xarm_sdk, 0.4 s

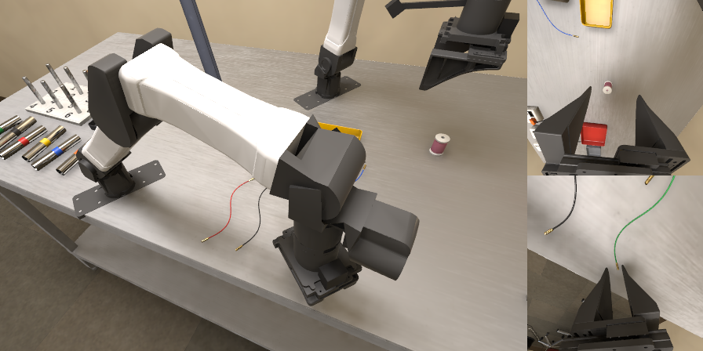R 435 -77 30, -1 0 -100, 14 99 0, 22. L 328 304 167, 0 -2 -100, -48 88 -2, 75. Camera 619 -213 478, -61 30 -74, 52 85 -9
right.set_servo_cartesian([434.8, -77.3, 29.6, -179.8, -0.5, 172.1])
right.set_gripper_position(254)
left.set_servo_cartesian([328.0, 304.3, 167.1, -179.0, -0.4, -151.1])
left.set_gripper_position(850)

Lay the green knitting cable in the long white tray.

right.set_servo_cartesian([438.9, -76.2, 11.9, -180.2, 0.1, 172.0])
left.set_servo_cartesian([328.0, 304.1, 167.1, -179.0, -0.4, -151.2])
